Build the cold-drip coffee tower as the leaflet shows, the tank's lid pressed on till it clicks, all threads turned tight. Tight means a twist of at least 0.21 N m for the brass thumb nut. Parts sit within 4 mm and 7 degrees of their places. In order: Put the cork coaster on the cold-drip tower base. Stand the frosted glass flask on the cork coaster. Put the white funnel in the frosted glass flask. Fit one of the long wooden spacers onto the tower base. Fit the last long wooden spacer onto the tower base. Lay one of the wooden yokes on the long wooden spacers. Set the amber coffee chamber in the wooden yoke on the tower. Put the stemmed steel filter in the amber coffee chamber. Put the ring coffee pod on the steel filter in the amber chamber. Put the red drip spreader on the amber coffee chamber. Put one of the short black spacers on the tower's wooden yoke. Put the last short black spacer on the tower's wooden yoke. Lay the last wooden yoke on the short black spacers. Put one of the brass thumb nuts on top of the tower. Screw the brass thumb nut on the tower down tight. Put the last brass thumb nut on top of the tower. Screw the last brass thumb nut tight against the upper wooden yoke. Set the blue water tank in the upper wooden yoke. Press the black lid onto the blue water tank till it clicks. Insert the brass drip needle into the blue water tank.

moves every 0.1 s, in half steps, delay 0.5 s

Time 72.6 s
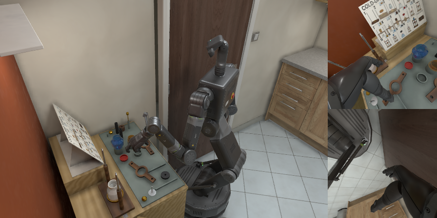C536 R585831641591542492467580550096t515488623i521606624m504606625r487607622l472604602e624775635 L458753503502596527594489533096t515510624i524397625m506396625r490460566l479461560e530763498

L499594506491504494500
L500570503492502496500
L500542503
L500520503499500498500
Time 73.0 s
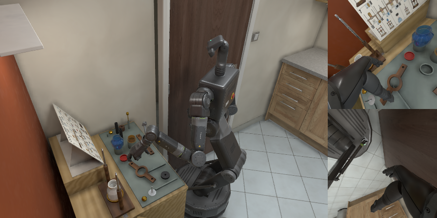C536 R585831641590542492467580550096t515488623i521606624m504606625r487607622l472604602e624775635 L458775504511598519594484531096t515510624i524397625m506396625r490460566l479461560e543762495

hold
hold
hold
L500506503497494500500t500497501i500502500m500501500
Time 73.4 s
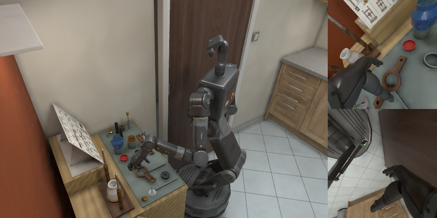C536 R585831641591542492467580550096t515488623i521606624m504606625r487607622l472604602e624774635 L458795505516598513593480530096t515510624i524397625m506396625r490460566l479461560e548764498

L502516503496490498500t500492502m500504501r500500499l500499499
L505534507496486498500t500497501i500499500m500503501r500499500l500499500
L506544505497486500500t500497501r500499500
L506542505t500491502i500499500m500505500r500500498l501500499
L505530507499496498500t500501499i500498499m500501499r500501500l501500500
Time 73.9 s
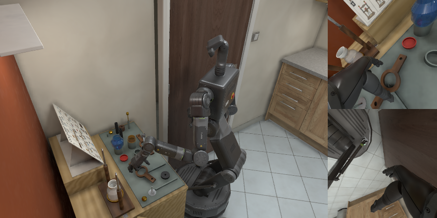C536 R585831641591542492467580550096t515488623i521606624m504606625r487607622l472604602e624774635 L458797505517598512593480530096t515510624i524397625m506396625r490460566l479461560e548765498

L503518505t500497499i500504500m500506500
L501508504500500500500t500508498i500508499m500509500r500500501
Li500510499m500512500
Li500509499m501512500
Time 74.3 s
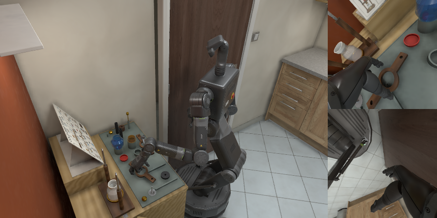C536 R585831641591542492467580550096t515488623i521606624m504606625r487607622l472604602e624774635 L459803505517598512590480538091t515506625i524400626m506399626r490459566l478461559e549767502

Li500511500m500512500
Li500513500m500512500
Li500512500m500499500
Lt500491502i500499500m500501500
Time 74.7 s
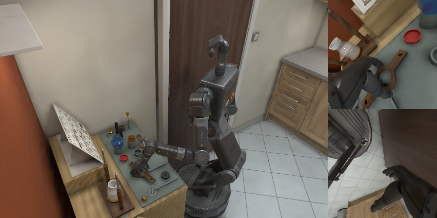C536 R585831641591542492467580550096t515488623i521606624m504606625r487607622l472604602e624774635 L460807505517598511590480540084t515503625i523405626m506404625r490460566l479461559e551767503

Lt500478504i500501500m500504499r500500498l500500498
Lt501469504i499507499m500511498r500500497
L498496501t501470503i499512499m500513497r500500497l500500497
L498494501t502471502i499513498m500515496r500500497
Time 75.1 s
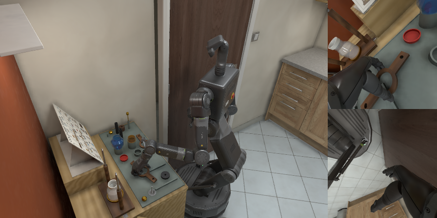C536 R585831641591542492467580550096t515488623i521606624m504606625r487607622l472604602e624774635 L460808506517598512590480539078t515511624i523418625m506418625r490460566l479461559e551767503

L498486501r500500497l501499498
L498476501m500514497r500500497l501499498
L497466500r500500497l500499498
L495458496498502501500
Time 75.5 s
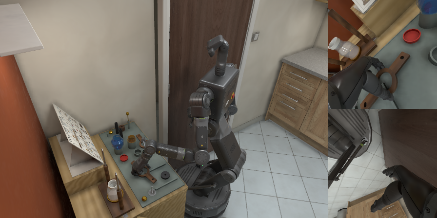C536 R585831641590542492467580550096t515488623i521606624m504606625r487607622l472604602e624774635 L460808506517598512590479539075t515507624i524418626m506417625r490460564l479460558e551767503

L488442487498504501500r500499497l500500498
L481424474498506504500
L474406464498506504500l500499498
L473396458496508505500
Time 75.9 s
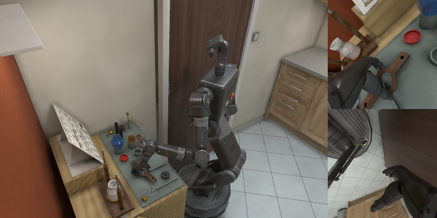C536 R585831641591542492467580550096t515488623i521606624m504606625r487607622l472604602e624774635 L460806505517598512590479539074t515507624i524419625m506417625r490460561l479460555e550767503

L470388458496508505500r500499499l500499499
L471388457497508507500
L470386455497508507500
L470388455498508504500r499498499
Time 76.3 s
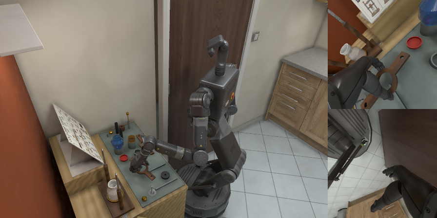C536 R585831641591542492467580550096t515488623i521606624m504606625r487607622l472604602e624774635 L458795502516598511591481538074t516507624i524419625m506417625r490459557l479459553e547765499

L469388456498508504500
L469388456496508505500
L470388455496508505500
L469388453496508505500
